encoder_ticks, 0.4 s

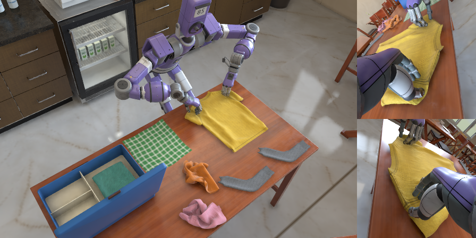R joints 98 77 -74 139 75 -49 2, 391 -148 16, 2 2 -100, 50 86 3, 27, tips 15 26 124, 22 68 125, 4 68 125, -13 68 122. L joints 100 72 -76 140 71 -50 9, 388 123 16, 2 -3 -100, -50 87 -3, 26, tips 15 -26 124, 21 -67 126, 4 -68 125, -13 -67 121. Torso joints 262. Base. Camera 1343 -1045 1486, -49 41 -77, 61 79 3
3158,2919,1211,3626,2904,1495,2076,27,15,26,124,22,68,125,4,68,125,-13,68,122,3183,2868,1185,3641,2851,1474,2149,26,15,-26,124,21,-67,126,4,-68,125,-13,-67,121,262,0,0,2048

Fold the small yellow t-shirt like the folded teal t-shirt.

3154,2917,1208,3624,2897,1498,2077,13,16,39,121,21,62,124,4,64,124,-13,63,122,3179,2866,1182,3638,2847,1477,2147,26,15,-26,124,21,-67,125,4,-68,125,-13,-67,121,261,0,0,2048
